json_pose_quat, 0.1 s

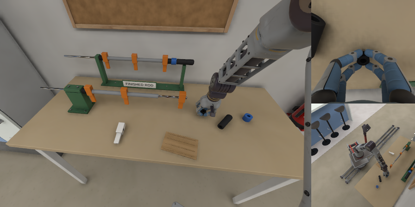R 850 239 28, 25 12 -96, -39 92 1, 3, tips 19 -8 144, 18 11 146, -18 12 145, -18 -11 146. Base. Head 30 44. Camera 293 231 561, 63 35 -69, 49 -87 0
{"arm": {"position": [0.850, 0.239, 0.028], "rotation": [0.135, -0.197, 0.970, 0.034], "gripper": 0.003, "thumb": [0.019, -0.008, 0.144], "index": [0.018, 0.011, 0.146], "middle": [-0.018, 0.012, 0.145], "ring": [-0.018, -0.011, 0.146]}, "base": [0.000, 0.000, 0.000], "head": [0.515, 0.767]}

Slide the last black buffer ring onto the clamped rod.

{"arm": {"position": [0.846, 0.242, 0.048], "rotation": [0.118, -0.189, 0.971, 0.087], "gripper": 0.000, "thumb": [0.018, -0.004, 0.142], "index": [0.018, 0.001, 0.141], "middle": [-0.018, 0.002, 0.141], "ring": [-0.018, 0.000, 0.141]}}
